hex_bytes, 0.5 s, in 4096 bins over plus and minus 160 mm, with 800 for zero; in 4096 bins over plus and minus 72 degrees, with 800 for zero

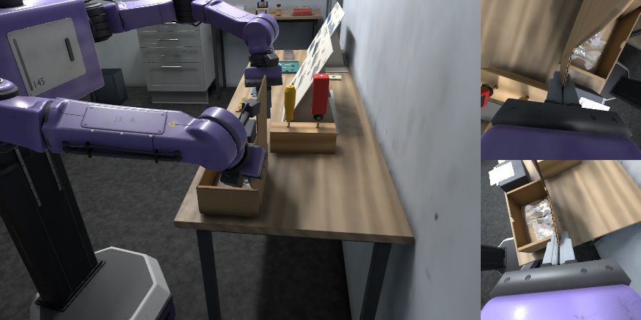R 3 384 605, 25 71 66, 93 1 -36, 6. L 48 381 886, 2 94 -34, -100 0 -5, 6. Base. Camera 530, -2 51 86, 100 5 0

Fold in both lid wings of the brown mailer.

81C72A81E66680099DF4D8278C580F8C68005DFF45800800800
